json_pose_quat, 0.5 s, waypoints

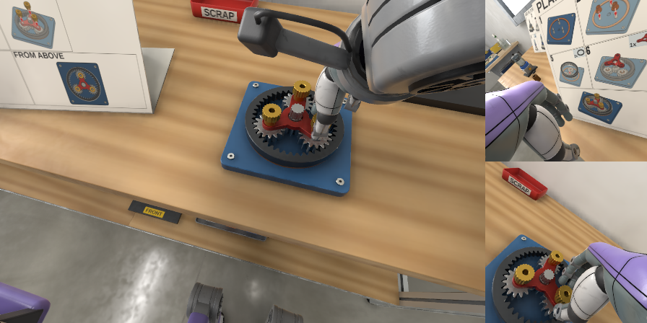R 413 -32 69, -1 0 -100, 100 -8 -1, 29, tips 14 24 124, 24 68 125, 6 69 125, -10 41 61. L 291 539 112, 0 0 -100, -50 -86 0, 36, tips 15 -21 124, 24 -72 125, 6 -72 125, -10 -40 66. Base. Head 15 60. Camera 189 18 303, 49 13 -86, 26 -96 0
{"right": {"position": [0.413, -0.032, 0.069], "rotation": [0.002, -0.736, -0.677, 0.003], "gripper": 0.029, "thumb": [0.014, 0.024, 0.124], "index": [0.024, 0.068, 0.125], "middle": [0.006, 0.069, 0.125], "ring": [-0.010, 0.041, 0.061]}, "left": {"position": [0.291, 0.539, 0.112], "rotation": [0.001, -0.965, 0.262, 0.001], "gripper": 0.036, "thumb": [0.015, -0.021, 0.124], "index": [0.024, -0.072, 0.125], "middle": [0.006, -0.072, 0.125], "ring": [-0.010, -0.040, 0.066]}, "base": [0.000, 0.000, 0.000], "head": [0.267, 1.043]}

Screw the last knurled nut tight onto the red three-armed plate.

{"right": {"position": [0.413, -0.033, 0.068], "rotation": [-0.001, -0.317, -0.948, 0.002], "gripper": 0.030, "index": [0.024, 0.069, 0.125], "middle": [0.006, 0.068, 0.125], "ring": [-0.010, 0.040, 0.066]}, "left": {"rotation": [0.001, -0.965, 0.261, 0.002], "index": [0.024, -0.073, 0.125]}}
